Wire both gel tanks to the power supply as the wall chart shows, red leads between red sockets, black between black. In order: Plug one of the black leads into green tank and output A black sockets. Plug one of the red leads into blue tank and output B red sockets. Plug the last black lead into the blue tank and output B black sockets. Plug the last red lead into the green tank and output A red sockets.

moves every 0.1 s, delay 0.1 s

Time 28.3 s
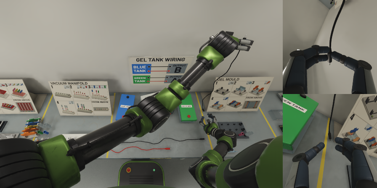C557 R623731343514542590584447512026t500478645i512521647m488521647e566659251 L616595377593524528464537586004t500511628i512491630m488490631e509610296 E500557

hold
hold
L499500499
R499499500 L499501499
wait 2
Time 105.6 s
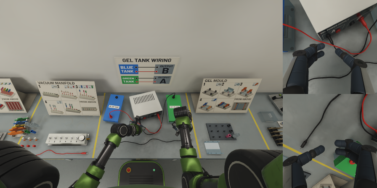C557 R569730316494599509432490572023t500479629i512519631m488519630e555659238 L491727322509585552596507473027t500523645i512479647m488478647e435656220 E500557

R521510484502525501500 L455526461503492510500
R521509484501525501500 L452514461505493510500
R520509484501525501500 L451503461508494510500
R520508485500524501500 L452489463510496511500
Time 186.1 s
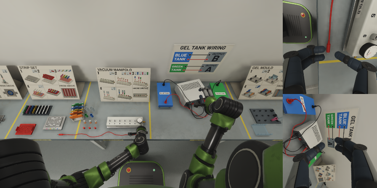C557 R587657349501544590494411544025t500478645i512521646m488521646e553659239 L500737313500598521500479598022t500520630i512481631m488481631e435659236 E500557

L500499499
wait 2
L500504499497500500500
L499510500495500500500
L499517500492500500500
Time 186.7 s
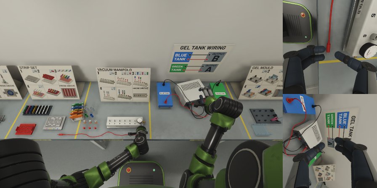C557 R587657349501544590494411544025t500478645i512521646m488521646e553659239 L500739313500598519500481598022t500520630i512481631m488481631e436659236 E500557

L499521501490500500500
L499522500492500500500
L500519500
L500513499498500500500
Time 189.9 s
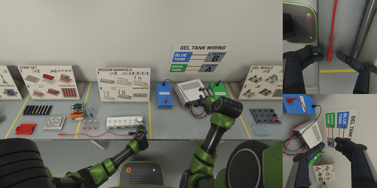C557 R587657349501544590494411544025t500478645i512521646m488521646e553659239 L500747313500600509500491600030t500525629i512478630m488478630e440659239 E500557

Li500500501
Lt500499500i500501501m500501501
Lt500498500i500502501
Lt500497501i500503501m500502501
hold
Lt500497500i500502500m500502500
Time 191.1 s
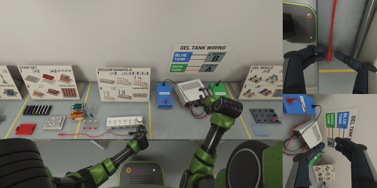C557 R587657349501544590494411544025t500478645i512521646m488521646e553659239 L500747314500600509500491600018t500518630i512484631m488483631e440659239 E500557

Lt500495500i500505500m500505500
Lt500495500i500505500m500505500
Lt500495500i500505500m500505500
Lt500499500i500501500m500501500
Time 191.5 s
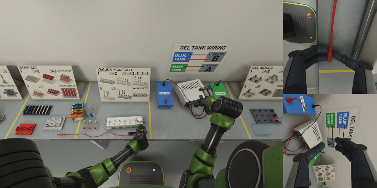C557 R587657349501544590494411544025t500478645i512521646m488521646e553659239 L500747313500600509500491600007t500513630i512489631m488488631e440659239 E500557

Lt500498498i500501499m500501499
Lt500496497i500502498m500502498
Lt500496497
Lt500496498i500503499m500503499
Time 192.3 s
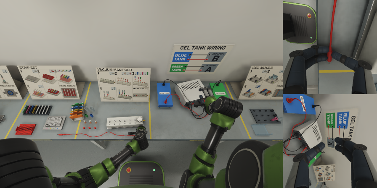C557 R587657349501544590494411544025t500478645i512521646m488521646e553659239 L500747313500600509500491600006t500512629i512490631m488488630e440659239 E500557

L502490500
L501486499
L501483499
L500482499
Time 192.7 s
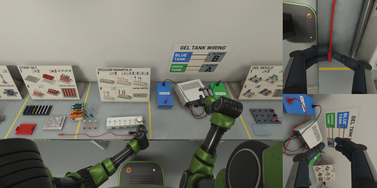C557 R587657349501544590494411544025t500478645i512521646m488521646e553659239 L500744314500600509500491600006t500512629i512490631m488488631e439659238 E500557

L500486499
hold
hold
hold
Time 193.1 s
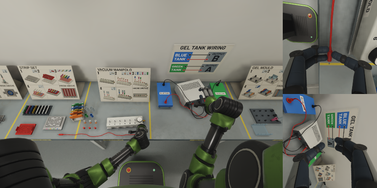C557 R587657349501544590494411544025t500478645i512521646m488521646e553659239 L501740314500600509500491600006t500512629i512490631m488488631e438659238 E500557

hold
L499496499502500500500t500494497i500505497m500505497
L500492499505500500500t500491495i500508495m500508496
L501485498508499498500t500489493i500509494m500509495
L502479499509498496500t500490494i500509495
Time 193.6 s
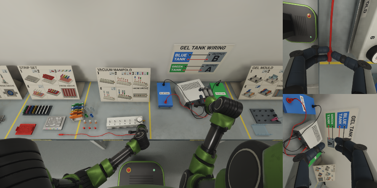C557 R587657349501544590494411544025t500478645i512521646m488521646e553659239 L501738314500599513499487599004t500511629i512490630m488489630e437659237 E500557

L505475500506495492500
L507472501503492488500t500490494
L510471503499490485500
L511471503497489483500
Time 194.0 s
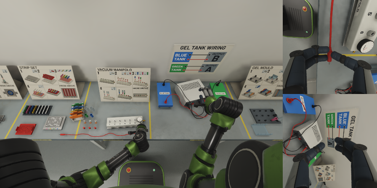C557 R587657349501544590494411544025t500478645i512521646m488521646e553659239 L503730314510598518490483598004t500511628i512490630m488489630e434658234 E500557

L512471503495490483500
L513471503495489482500
L513471503494490483500
L513472502493490483500
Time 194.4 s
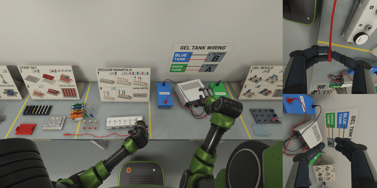C557 R587657349501544590494411544025t500478645i512521646m488521646e553659239 L508719316529595515474493596004t500511628i512490630m488489630e433658233 E500557

L514472502492490483500
L515471502492490482500
L515470502492491482500
L516470502491492482500
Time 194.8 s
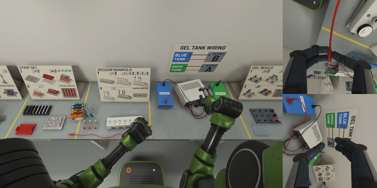C557 R587657349501544590494411544025t500478645i512521646m488521646e553659239 L513711316544589511465506593004t500511628i512490630m488489630e434658232 E500557

L516469502490493483500
L517468502490494483500
L518466502490495482500
L518464502489496482500
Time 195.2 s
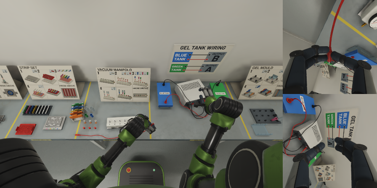C557 R587657349501544590494411544025t500478645i512521646m488521646e553659239 L519701317560580506461523589004t500511628i512490630m488489630e436658233 E500557

L517462501489497482500
L517459502489498482500
L516456501489499482500
L516453502490501482500
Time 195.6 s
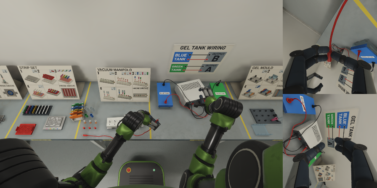C557 R587657349501544590494411544025t500478645i512521646m488521646e553659239 L525687318575566498465542584004t500511628i512490630m488489630e439659236 E500557

L516450501490503482500
L516446501491504482500
L516444501493505483500
L517442502495506484500
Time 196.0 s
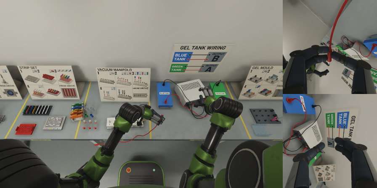C557 R587657349501544590494411544025t500478645i512521646m488521646e553659239 L531670319586549490477556580004t500511628i512490630m488489630e443659240 E500557

L519443503497507486500
L521443504499507488500
L524446506501506490500
L526448508504505491500
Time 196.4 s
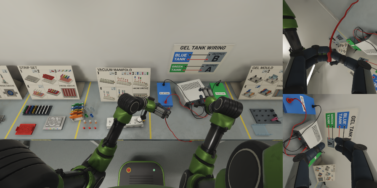C557 R587657349501544590494411544025t500478645i512521646m488521646e553659239 L538652320591536482492560580004t500511628i512490630m488489630e449659249 E500557

L529453510506504493500
L530458511507503494500
L531463512508501496500
L532467513509500496500
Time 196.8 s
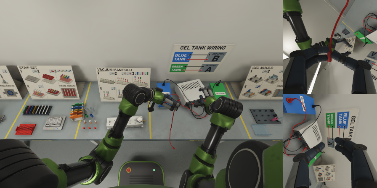C557 R587657349501544590494411544025t500478645i512521646m488521646e553659239 L547637324593531481499554584004t500511628i512490630m488489630e456658259 E500557

L533470514510499497500
L533472515511498497500
L533472515511498497500
L533473516512497497500
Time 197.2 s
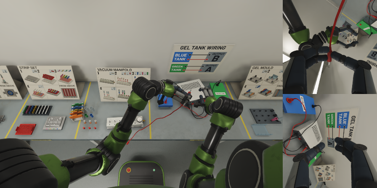C557 R587657349501544590494411544025t500478645i512521646m488521646e553659239 L558628329594530486499544590004t500511628i512490630m488489630e463655267 E500557

L533473516512497496500
L532473516513496496500
L527472516511497497500
L522471515509497498500
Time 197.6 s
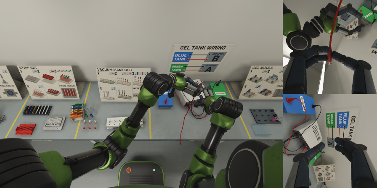C557 R587657349501544590494411544025t500478645i512521646m488521646e553659239 L569619335596528493498532595004t500511628i512490630m488489630e471651272 E500557

L515471515
L509471514503499499500
L505471514
L503472513
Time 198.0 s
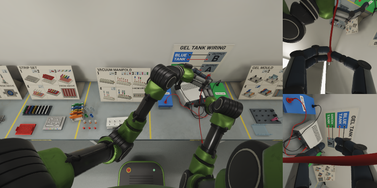C557 R587657349501544590494411544025t500478645i512521646m488521646e553659239 L574610340596528496497527596004t500511628i512490630m488489630e477647278 E500557

L502473510
L501475508
L500477506
L499479506
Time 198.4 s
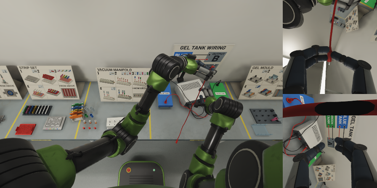C557 R587657349501544590494411544025t500478645i512521646m488521646e553659239 L575602344596528496497527596004t500511628i512490630m488489630e481643283 E500557

L499480505
L499481504
L499484503
L498488502
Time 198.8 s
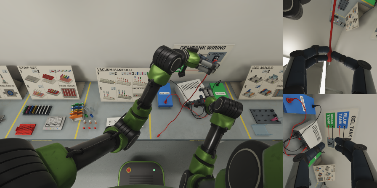C557 R587657349501544590494411544025t500478645i512521646m488521646e553659238 L575596346596528496497527596004t500511628i512490630m488489630e483639287 E500557

hold
hold
hold
L499499498
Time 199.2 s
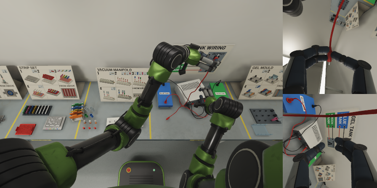C557 R587657349501544590494411544025t500478645i512521646m488521646e553659238 L575595346596528496497527596004t500511628i512490630m488489630e484639288 E500557

hold
hold
hold
hold
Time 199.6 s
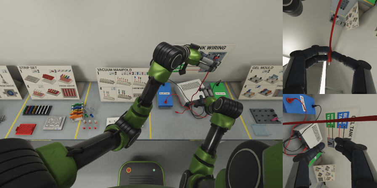C557 R587657349501544590494411544025t500478645i512521646m488521646e553659239 L575595346596528496497527596004t500511628i512490630m488489630e484639288 E500557

L498499498
hold
hold
hold
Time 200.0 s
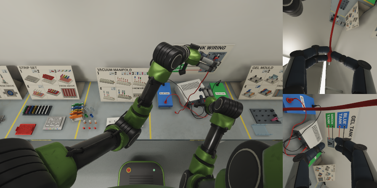C557 R587657349501544590494411544025t500478645i512521646m488521646e553659238 L575595346596528496497527596004t500511628i512490630m488489630e484639288 E500557

hold
hold
hold
hold
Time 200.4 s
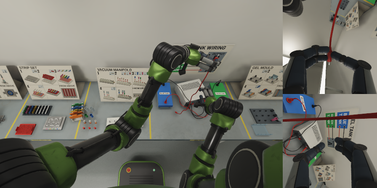C557 R587657349501544590494411544025t500478645i512521646m488521646e553659238 L575595346596528496497527596004t500511628i512490630m488489630e484639288 E500557

L499498503
L499497509
L500496519
L500496527
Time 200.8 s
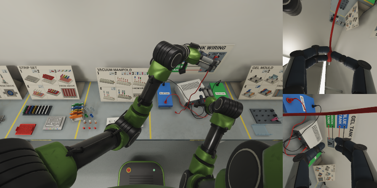C557 R587657349501544590494411544025t500478645i512521646m488521646e553659239 L575594349596528495497527596004t500511628i512490630m488489630e484638290 E500557

L500495533
L500495535
L500494533
L500494531
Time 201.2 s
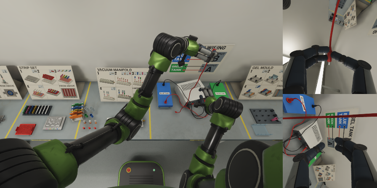C557 R587657349501544590494411544025t500478645i512521646m488521646e553659238 L576593360596528495497527596004t500511628i512490630m488489630e485633296 E500557

L500493522
L499492515
L499491506
L499490502
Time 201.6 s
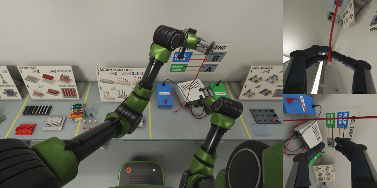C557 R587657348501544590494411544025t500478645i512521646m488521646e553659238 L576591366596528495497527596004t500511628i512490630m488489630e486629300 E500557

L499490499
L499490498
L498489498
L498486498
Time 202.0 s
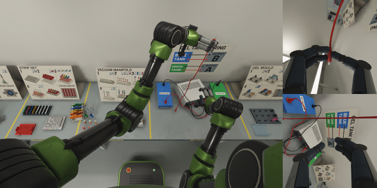C557 R587657349501544590494411544025t500478645i512521646m488521646e553659238 L576588367596528496497527596004t500511628i512490630m488489630e486627301 E500557

L498478499
L499468499
L499457499
L499451498
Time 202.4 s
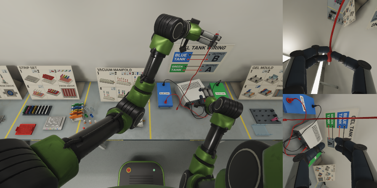C557 R587657349501544590494411544025t500478645i512521646m488521646e553659238 L576579367596528496497527596004t500511628i512490630m488489630e489622304 E500557

L498447498
L498446498
L498445498
L498445498
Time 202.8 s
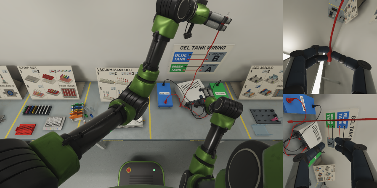C557 R587657348501544590494411544025t500478645i512521646m488521646e553659238 L576562367596528496497527596004t500511628i512490630m488489630e493611310 E500557

L498446498
L498449498
L498457498
L498467497
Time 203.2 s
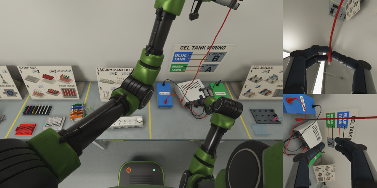C557 R587657348501544590494411544025t500478645i512521646m488521646e553659238 L576546367596528496497527596004t500511628i512490630m488489630e496599315 E500557

L497479497
L496488496
L494494495
L493497493
